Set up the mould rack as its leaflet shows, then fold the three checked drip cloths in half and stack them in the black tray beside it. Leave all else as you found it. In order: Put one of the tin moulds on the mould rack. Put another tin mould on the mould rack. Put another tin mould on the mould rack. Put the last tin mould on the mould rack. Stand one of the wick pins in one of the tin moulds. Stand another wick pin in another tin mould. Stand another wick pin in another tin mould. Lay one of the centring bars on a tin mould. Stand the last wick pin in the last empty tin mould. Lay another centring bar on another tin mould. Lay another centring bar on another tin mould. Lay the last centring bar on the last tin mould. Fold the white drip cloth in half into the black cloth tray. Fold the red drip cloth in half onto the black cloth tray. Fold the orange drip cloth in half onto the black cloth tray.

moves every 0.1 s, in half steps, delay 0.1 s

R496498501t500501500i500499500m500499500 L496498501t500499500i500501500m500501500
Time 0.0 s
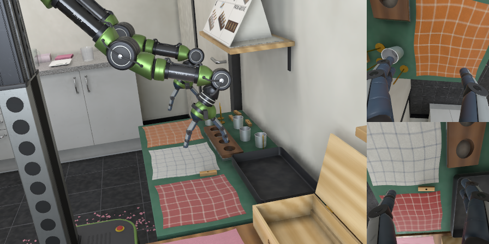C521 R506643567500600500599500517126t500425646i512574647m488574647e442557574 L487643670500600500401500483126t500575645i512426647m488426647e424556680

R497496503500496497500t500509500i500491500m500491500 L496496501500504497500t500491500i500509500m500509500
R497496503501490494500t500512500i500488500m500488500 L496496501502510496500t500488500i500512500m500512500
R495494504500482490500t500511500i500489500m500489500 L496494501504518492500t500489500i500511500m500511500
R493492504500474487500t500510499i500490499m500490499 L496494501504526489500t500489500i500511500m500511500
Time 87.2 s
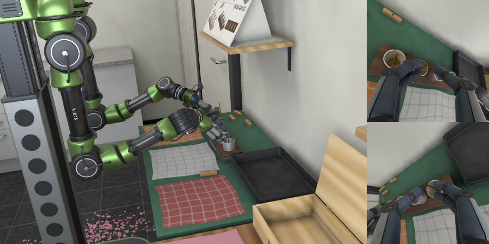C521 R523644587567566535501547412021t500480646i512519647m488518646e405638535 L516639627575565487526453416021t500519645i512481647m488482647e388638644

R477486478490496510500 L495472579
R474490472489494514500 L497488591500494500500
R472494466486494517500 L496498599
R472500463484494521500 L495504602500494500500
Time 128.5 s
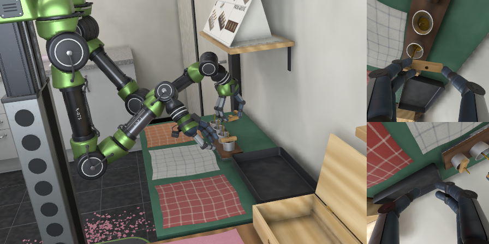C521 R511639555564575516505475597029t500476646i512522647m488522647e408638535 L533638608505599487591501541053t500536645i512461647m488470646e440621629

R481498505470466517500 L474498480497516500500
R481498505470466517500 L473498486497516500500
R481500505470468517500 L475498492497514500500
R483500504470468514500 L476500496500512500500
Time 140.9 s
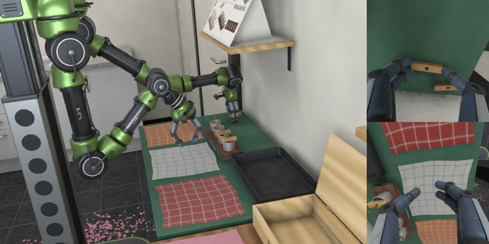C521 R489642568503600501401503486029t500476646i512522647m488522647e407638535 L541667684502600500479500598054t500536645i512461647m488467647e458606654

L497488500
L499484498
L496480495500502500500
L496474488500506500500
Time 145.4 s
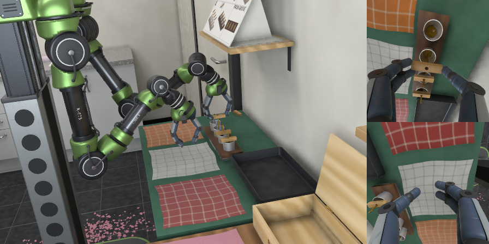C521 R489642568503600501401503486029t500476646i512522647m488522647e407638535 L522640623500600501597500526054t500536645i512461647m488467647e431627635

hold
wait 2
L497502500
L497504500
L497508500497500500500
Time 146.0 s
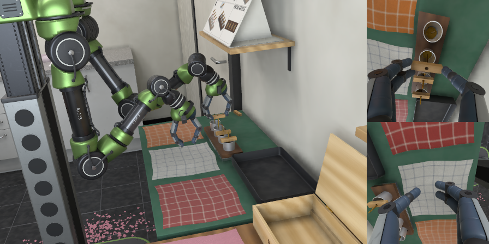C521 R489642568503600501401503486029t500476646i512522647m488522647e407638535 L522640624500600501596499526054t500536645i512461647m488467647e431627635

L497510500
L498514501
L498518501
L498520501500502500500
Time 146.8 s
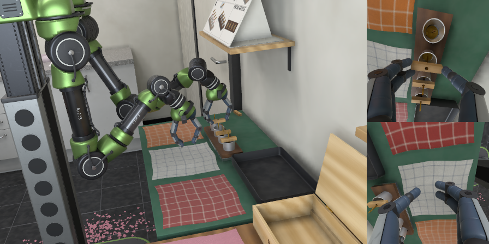C521 R489642568503600501401503486029t500476646i512522647m488522647e407638535 L522646624500600500597500525054t500536645i512461647m488467647e429628635

L498524501
L498520501
L498516501
hold
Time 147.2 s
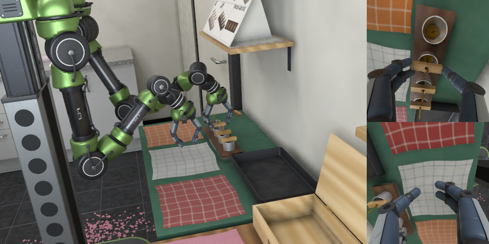C521 R489642568503600501401503486029t500476646i512522647m488522647e407638535 L522650624500600500597500525054t500536645i512461647m488467647e427629636

hold
hold
hold
Lt500498500i500504500
Lt500499500i500501500
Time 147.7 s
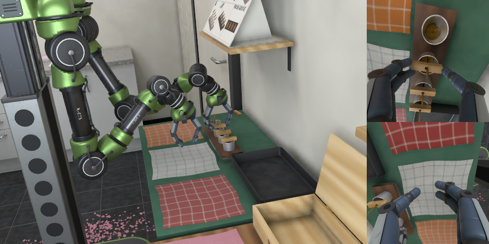C521 R489642568503600501401503486029t500476646i512522647m488522647e407638535 L522651624500600500597500525054t500536645i512461647m488467647e427629636

Lt500502500i500498500m500498500
Lt500503500i500497500m500497500
Lt500504500i500496500m500495500
Lt500508500i500492500m500489500
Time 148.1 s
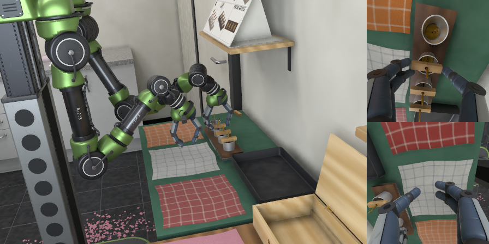C521 R489642568503600501401503486029t500476646i512522647m488522647e407638535 L522651624500600500597500525060t500539645i512458647m488465647e427629636

Li500495500
Lt500506500i500498500
Li500501500
hold
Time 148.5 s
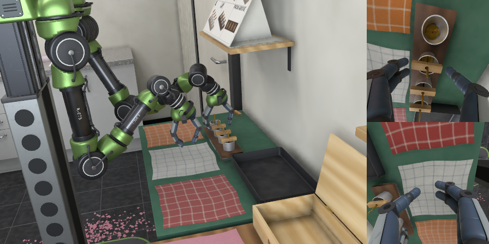C521 R489642568503600501401503486029t500476646i512522647m488522647e407638535 L522651624500600500597500525074t500546645i512455647m488455647e427629636

Lm500499500
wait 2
L497492500
L497486500
L497476500
L498470501
L500464503500498500500
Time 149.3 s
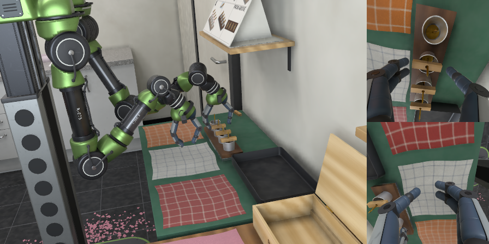C521 R489642568503600501401503486029t500476646i512522647m488522647e407638535 L522648624500600500597500525074t500546645i512455647m488455647e428629636

L504460507500494500500
L508462516500488500500
L514464527499480498500
L520472540499470498500
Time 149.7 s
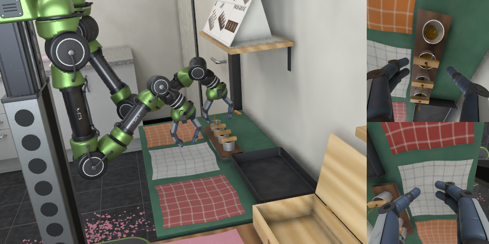C521 R489642568503600501401503486029t500476646i512522647m488522647e407638535 L523643625500600500596500529074t500546645i512455647m488455647e431627635

L526478551499462498500
L529486561497456497500
L530492568497454497500
L528500572499452496500
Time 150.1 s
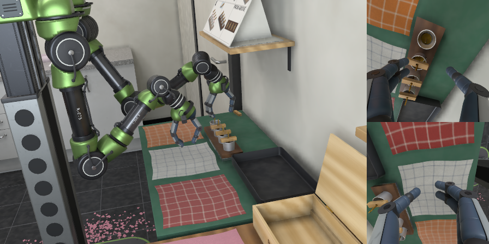C521 R489642568503600501401503486029t500476646i512522647m488522647e407638535 L527639633502600499588499548074t500546645i512455647m488455647e436625637

L528502575499450496500
L525506575500450497500
L525504575500450497500
L525506575499450496500
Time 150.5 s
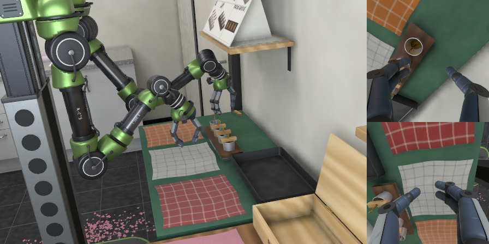C521 R489642568503600501401503486029t500476646i512522647m488522647e407638535 L532640645504600498571498570074t500546645i512455647m488455647e440622640

L525506575499450496500
L525506575499450496500
L525508575499452496500
L525510578499452496500
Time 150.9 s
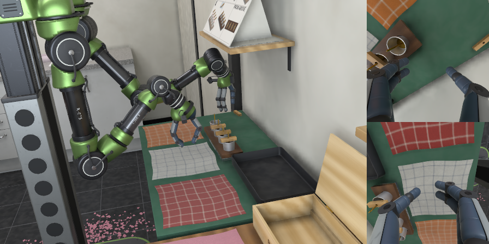C521 R489642568503600501401503486029t500476646i512522647m488522647e407638535 L536641657506600499549498587074t500546645i512455647m488455647e445619644

L525514578499452496500
L525518581499452498500
L522524580499454498500
L522528583499454498500
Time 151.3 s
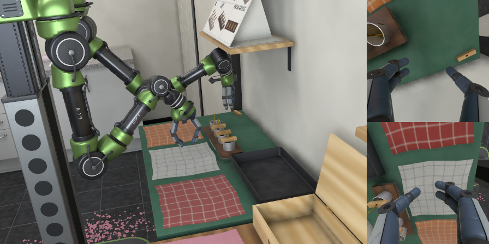C521 R489642568503600501401503486029t500476646i512522647m488522647e407638535 L541644670508600500524498597074t500546645i512455647m488455647e450614648

L520530582499454496500
L522530583499454496500
L522530580499456496500
L521532576500458497500
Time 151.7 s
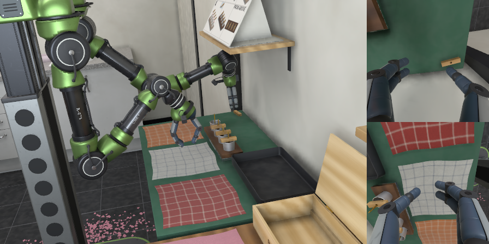C521 R489642568503600501401503486029t500476646i512522647m488522647e407638535 L544649683509600501499499600074t500546645i512455647m488455647e456609654

L519534570500460497500
L515536560500466497500
L512536550500472497500
L509536536500478497500
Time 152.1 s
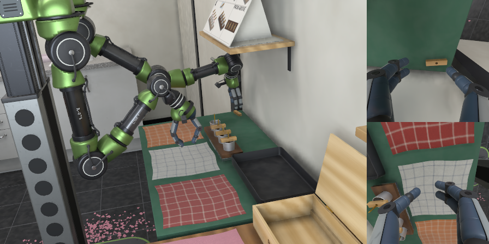C521 R489642568503600501401503486029t500476646i512522647m488522647e407638535 L548655694510599503477500597074t500546645i512455647m488455647e462601659

L506534526499482498500
L504530517499486498500
L502522512500490500500
L501512507
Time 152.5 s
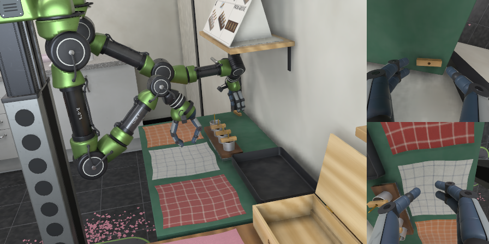C521 R489642569503600501401503486029t500476646i512522647m488522647e407638535 L549661699510599503468500595074t500546645i512455647m488455647e465595661

hold
hold
hold
L499498498
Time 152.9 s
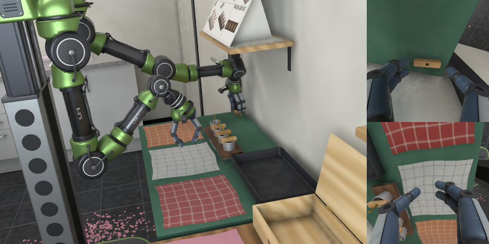C521 R489642568503600501401503486029t500476646i512522647m488522647e407638535 L549662699510599504466500594074t500546645i512455647m488455647e466594662

hold
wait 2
L497500500
L497504500
L499510498500500497500
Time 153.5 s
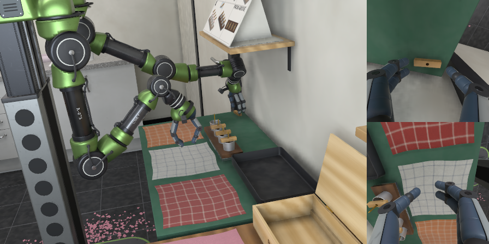C521 R489642568503600501401503486029t500476646i512522647m488522647e407638535 L550662699510599504466500594074t500546645i512455647m488455647e466594662

L499514498
L499516498
L499516498
L500514500
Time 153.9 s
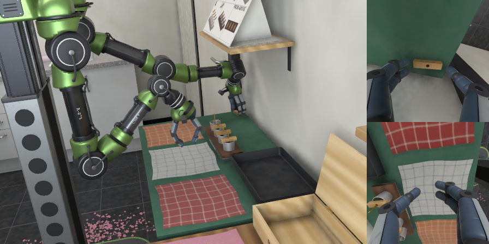C521 R489642568503600501401503486029t500476646i512522647m488522647e407638535 L550665699511599504466500594074t500546645i512455647m488455647e467593662

L497512500
L497506500
hold
hold
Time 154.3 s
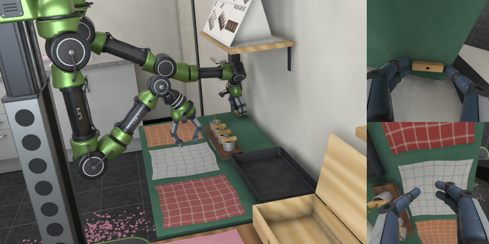C521 R489642568503600501401503486029t500476646i512522647m488522647e407638535 L550667699511599504466500594074t500546645i512455647m488455647e467592662

hold
Lt500496500i500504500m500504500
Lt500488500i500512500m500512500
Lm500511500
Lt500497500i500503500m500502500
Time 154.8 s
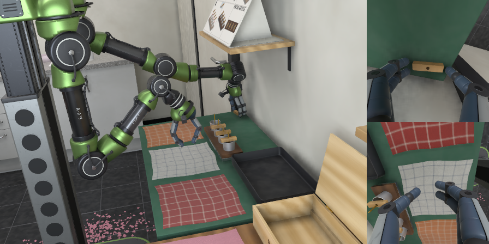C521 R489642568503600501401503486029t500476646i512522647m488522647e407638535 L550667699511599503466501594063t500540645i512458647m488461647e468592662

Lt500495499i500506499m500504499
hold
Lt500494499i500507499
Li500508500m500503500
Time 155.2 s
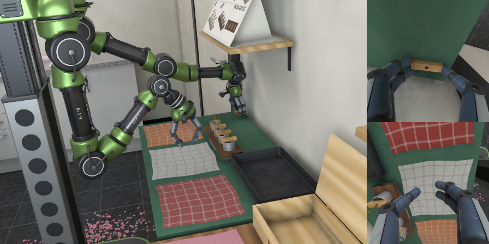C521 R489642568503600501401503486029t500476646i512522647m488522647e407638535 L550667699511599503466501594055t500535645i512460646m488467646e468592662

hold
Lm500502500
Lt500496500
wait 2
L497496500
L496494498
L496490498
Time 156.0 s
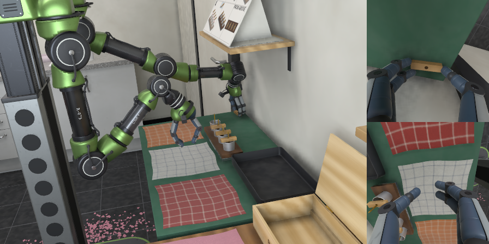C521 R489642568503600501401503486029t500476646i512522647m488522647e407638535 L550667699511599503466500594054t500535645i512460647m488468646e467592662

L496484498
L493478495500502500500
L490476490500506500500
L485472481500510500500
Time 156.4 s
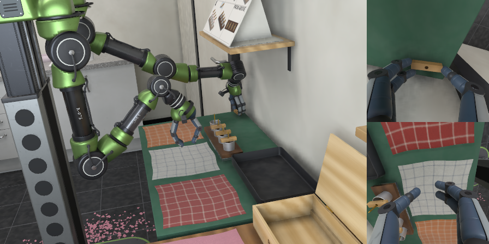C521 R489642569503600501401503486029t500476646i512522647m488522647e407638535 L550664699511599504466500594054t500535645i512460647m488469646e466595661

L482468471500516500500
L476464461500522500500
L472462453500528500500
L470460447500532500500
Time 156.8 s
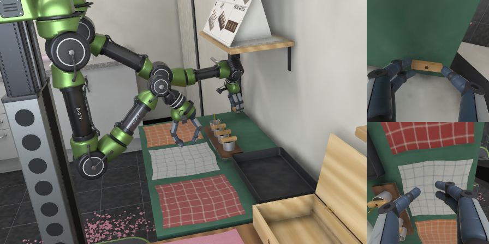C521 R489642569503600501401503486029t500476646i512522647m488522647e407638535 L547660695511599503475500597054t500535645i512460647m488469646e459604658

L470460444500536500500
L470462442498542501500
L472466438500544503500
L474466436500546503500
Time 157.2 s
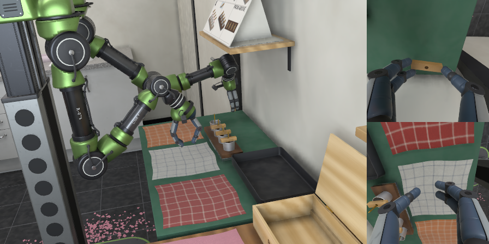C521 R489642568503600501401503486029t500476646i512522647m488522647e407638535 L543654686512599500496501600054t500535645i512460647m488469646e452612654

L475468435501548502500
L475468435500550500500
L475468435498550501500
L475468435498550501500
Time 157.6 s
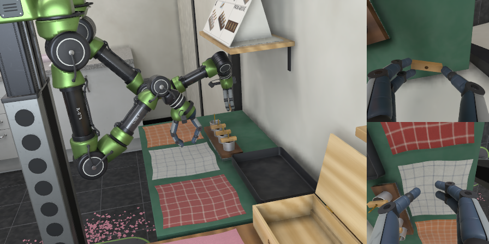C521 R489642568503600501401503486029t500476646i512522647m488522647e407638535 L539649675510599497522500597054t500535645i512460647m488469646e446618650

L477468437498548501500
L478468435498548501500
L478470435498548501500
L477472437500550500500
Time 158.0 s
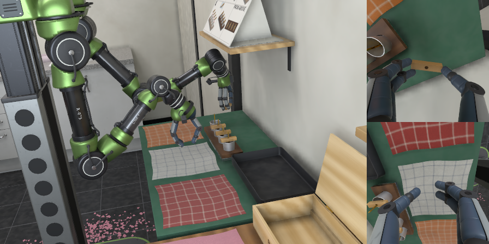C521 R489642568503600501401503486029t500476646i512522647m488522647e407638535 L536644665508599494548501588054t500535645i512460647m488469646e442621647

L475476438500550500500
L473480439500550500500
L475484441498548501500
L475488441498548501500
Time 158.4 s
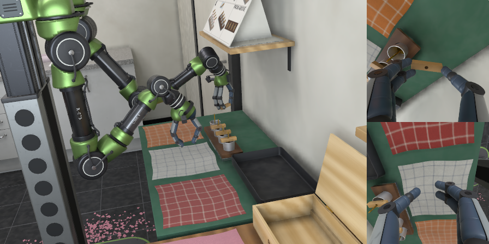C521 R489642568503600501401503486029t500476646i512522647m488522647e407638535 L532640655506600492570501571054t500535645i512460647m488469646e438623645

L474490443498548501500
L474492446498548501500
L473492448498548501500
L472492453498544501500
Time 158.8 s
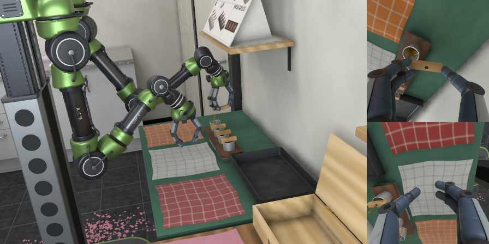C521 R489642568503600501401503486029t500476646i512522647m488522647e407638535 L528639646503600491586502550054t500535645i512460647m488469646e435625643

L468494461498538501500
L466498471498532501500
L465500479500526500500
L470500486500520500500
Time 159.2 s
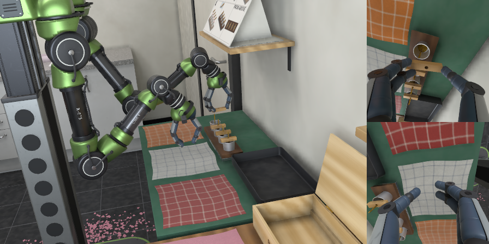C521 R489642568503600501401503486029t500476646i512522647m488522647e407638535 L523638639500599490595503531054t500535645i512460647m488469646e432627642

L475500492500516500500
L483500495
hold
hold
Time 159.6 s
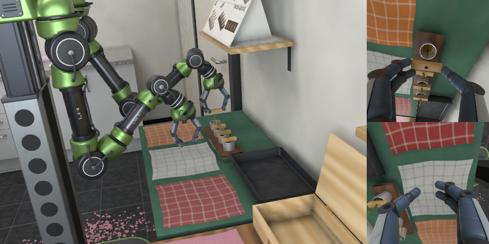C521 R489642568503600501401503486029t500476646i512522647m488522647e407638535 L520638638500599490597503523054t500535645i512460647m488469646e430628642

hold
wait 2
L498500504
L498502507499498498500
L496502508
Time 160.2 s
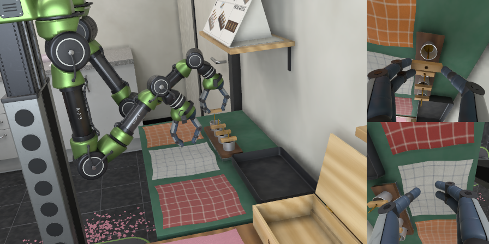C521 R489642568503600501401503486029t500476646i512522647m488522647e407638535 L520639638500599490597503523054t500535645i512460647m488469646e429628643

L495502509
L495502509500500497500
L496502508
L498502507500498497500
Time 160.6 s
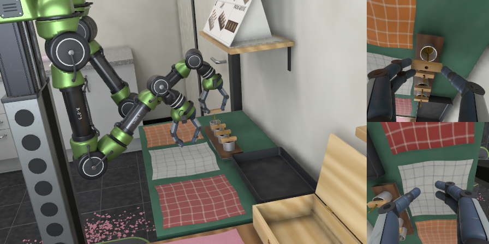C521 R489642568503600501401503486029t500476646i512522647m488522647e407638535 L519639640501599489597502523054t500535645i512460647m488469646e428629643

hold
L498500504
hold
hold
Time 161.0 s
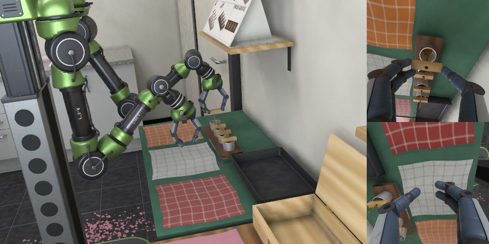C521 R489642568503600501401503486029t500476646i512522647m488522647e407638535 L519639641502599489597501524054t500535645i512460647m488469646e428629643

hold
L497500500
L497504500
L499508498
L499510498500502500500
L499514498
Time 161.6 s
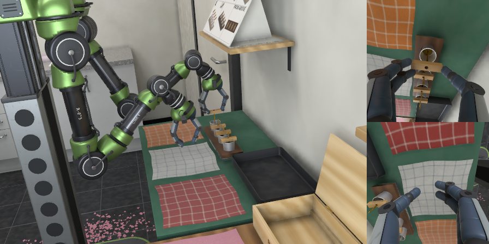C521 R489642568503600501401503486029t500476646i512522647m488522647e407638535 L519640640502599489597501524054t500535645i512460647m488469646e427629643

L497518500
L498522501
L498524501
L498524501
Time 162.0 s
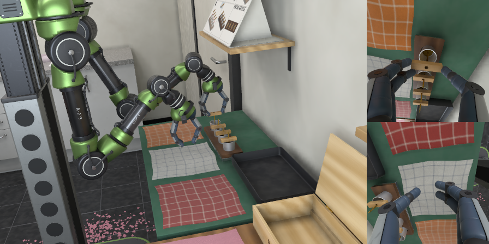C521 R489642568503600501401503486029t500476646i512522647m488522647e407638535 L519643640501599489597501523054t500535645i512460647m488469646e426630644

L497524500
L497524500
L497524500
L497520500
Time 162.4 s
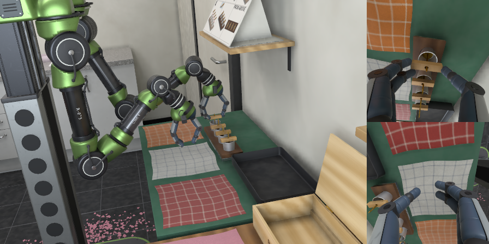C521 R489642568503600501401503486029t500476646i512522647m488522647e407638535 L519647640501599489597501523054t500535645i512460647m488469646e424631644

L497514500
L500508500
hold
hold
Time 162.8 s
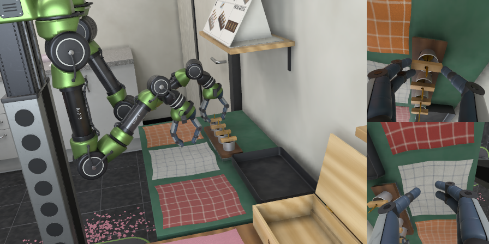C521 R489642568503600501401503486029t500476646i512522647m488522647e407638535 L519650640501599489597501523054t500535645i512460647m488469646e423631644

hold
L497498500i500507499m500501500
Lt500499500i500502500
Lt500501500i500499500m500499500
Lt500502500i500498500m500497500
Lt500504500i500497500m500495500
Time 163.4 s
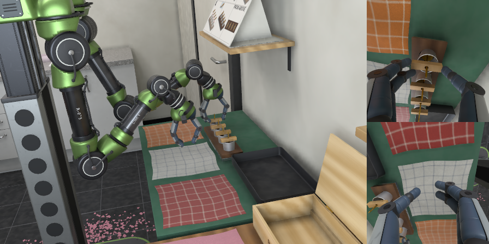C521 R489642568503600501401503486029t500476646i512522647m488522647e407638535 L519650640501599489597501523056t500536645i512459647m488468646e423631644

Lt500505500i500496500m500494500
Lt500509500i500493500m500489501
Li500496500m500490501
Li500499500
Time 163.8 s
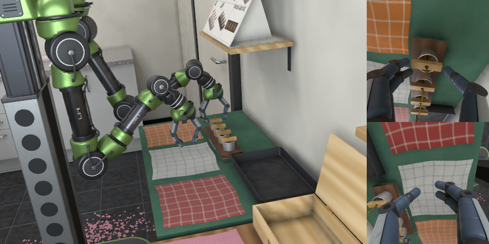C521 R489642568503600501401503486029t500476646i512522647m488522647e407638535 L519650640501599489597501523071t500544645i512454647m488459647e423631644

hold
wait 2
R497494500 L497494500
R497482500e504486502 L497482500e503484500
R497462500e504468502 L498462501e504466499
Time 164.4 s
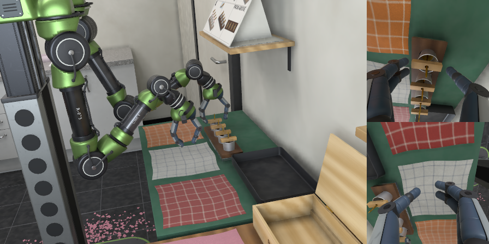C521 R489642568503600501401503486029t500476646i512522647m488522647e407637535 L519650640501599489597501523074t500546645i512454647m488456647e423631644

R499444498e505452503 L500444500e506450501
R497434500e508444504 L500434500e506442501
R497434500e508444504 L497434500e506440501
R497444500e501444502 L497442500e503442500
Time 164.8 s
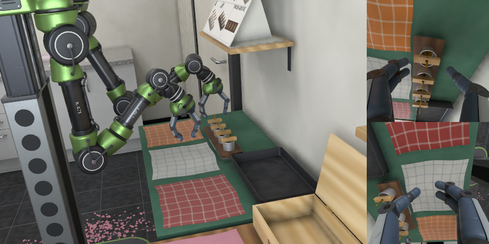C521 R489633568503600501401503486029t500476646i512522647m488522647e408629536 L519641640501599489597501523074t500546645i512454647m488456647e424623644

R499460498e493450498 L497460500e497450500
hold
R497492500
hold
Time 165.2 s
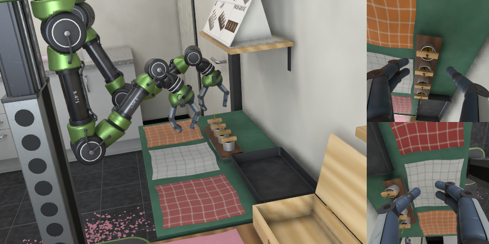C521 R489627568503600501401503486029t500476646i512522647m488522647e407623535 L519635640501599489597501523074t500546645i512454647m488456647e423616644

R498498501
hold
hold
B499499500
B494492500
